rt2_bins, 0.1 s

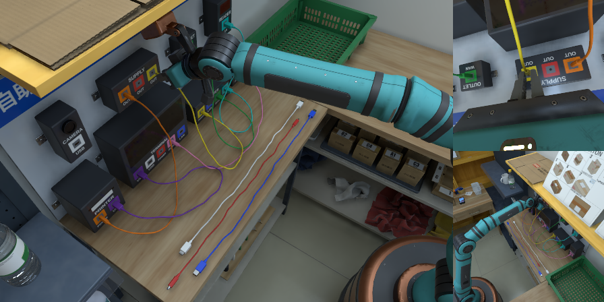R 1007 7 303, 80 -13 -59, 16 99 0, 11. Camera 551 615 906, 26 -57 -78, -91 -42 0

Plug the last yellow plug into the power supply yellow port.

0 130 128 128 128 128 128 255
